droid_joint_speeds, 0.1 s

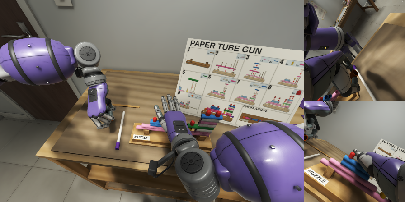R joints 122 13 -124 132 0 -81 119, 410 106 57, 37 31 -87, 78 41 48, 29, tips 55 104 74, 27 143 97, 5 153 102, -18 145 98. L joints 94 84 -72 117 122 -90 -136, 328 284 73, 21 -32 -92, 93 36 8, 7, tips 18 -31 107, 18 -61 108, 7 -45 63, -10 -43 56. Torso joints 373. Base. Head 28 46. Camera 174 38 433, 61 33 -72, 47 -88 0

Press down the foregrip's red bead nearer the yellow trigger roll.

[-0.05, 0.00, -0.03, 0.00, -0.05, -0.02, 0.00, 0.69, 0.000, 0.000, 0.000, 0.000, 0.000, 0.000, 0.000, 0.000, 0.000, 0.000, 0.000, 0.000, 0.00, 0.00, 0.00, 0.00, 0.00, 0.00, 0.00, 1.00, 0.000, 0.000, 0.000, 0.000, 0.000, 0.000, 0.000, 0.000, 0.000, 0.000, 0.000, 0.000, 0.000, 0.000, 0.000, 0.00, 0.00, 0.00]
